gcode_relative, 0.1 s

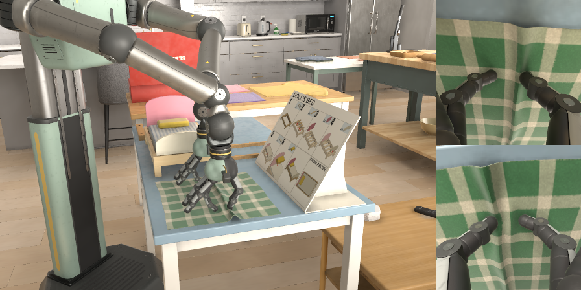R 644 -115 18, 1 0 -100, -74 -67 0, 26, tips 0 -23 145, 23 103 129, 0 21 147, -23 102 129. L 510 36 18, 1 0 -100, 75 66 1, 27, tips 0 23 145, 23 -101 130, 0 -22 146, -23 -101 131. Base. Camera 1149 -1034 534, -47 83 -31, 88 48 -3

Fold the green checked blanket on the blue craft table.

T1 G91 G1 X0.0 Y0.0 Z0.0 A0.0 B0.0 C0.0 S16.5
T1 M100 (thumb) 0.0 1.3 0.0
T1 M100 (middle) 0.0 -1.4 0.0
T2 G91 G1 X0.0 Y0.0 Z0.0 A0.0 B0.0 C0.0 S19.3
T2 M100 (thumb) 0.0 -1.1 0.0
T2 M100 (middle) 0.0 1.0 0.0
